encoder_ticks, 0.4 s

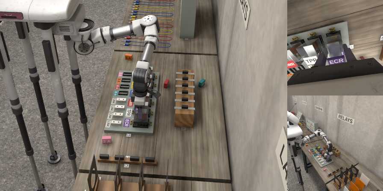R joints -15 104 96 115 79 79 82, 571 -299 97, -1 0 -100, 0 -100 0, 50. Torso joints 673. Base. Camera 731 -1653 1312, -8 77 -63, 100 10 -1
1878,3230,3144,3353,2951,2943,2980,50,673,0,0,2048

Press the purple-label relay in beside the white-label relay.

1882,3220,3160,3355,2968,2933,2975,40,673,0,0,2048
